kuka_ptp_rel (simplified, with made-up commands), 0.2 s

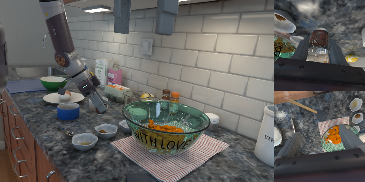R joints -17 11 -5 133 0 41 17, 334 -105 348, 0 0 -100, 0 100 0, 94. L joints 22 28 82 51 98 27 -145, 484 253 72, 50 -28 -82, 50 87 0, 48. Torso joints 931. Camera 118 -350 322, 65 72 -25, 75 -65 8

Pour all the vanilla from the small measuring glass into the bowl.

L: PTP_REL {A1 0.02, A2 -0.65, A3 -0.08, A4 0.61, A5 -0.24, A6 -0.01, A7 0.25}
L: GRIP(34.5)
